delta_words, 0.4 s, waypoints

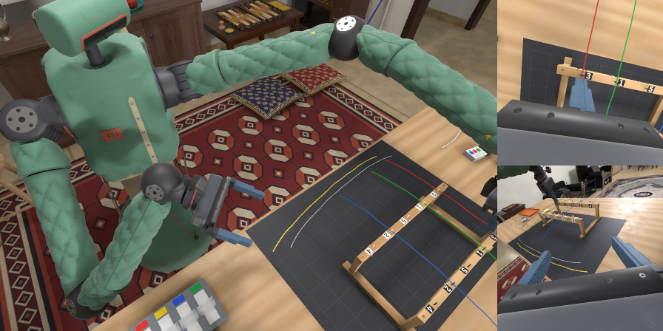R 3 550 318, 92 31 -23, -24 0 -97, 110. L 564 606 325, 14 97 -20, -81 0 -59, 0. Camera 1586, -1 76 65, 100 1 0

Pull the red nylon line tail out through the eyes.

R right 0 L right 0 open 12
